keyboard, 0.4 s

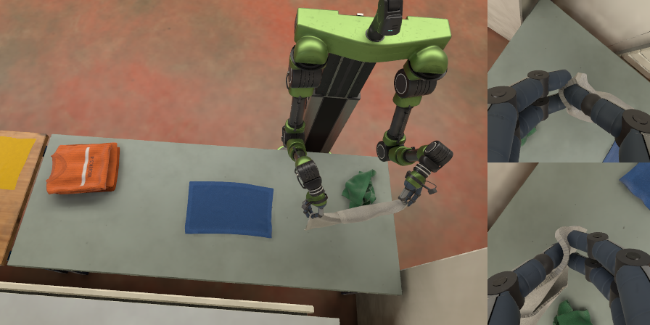R 318 1444 393, -3 94 -34, -71 22 67, 0, tips 0 -10 146, 12 7 148, -12 5 148. L 682 1323 413, -4 86 -50, -88 -26 -39, 0, tips 0 4 140, 12 -6 144, -12 -6 144. Base. Camera 2599, 1 91 40, 100 -2 0

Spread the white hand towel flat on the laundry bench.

-
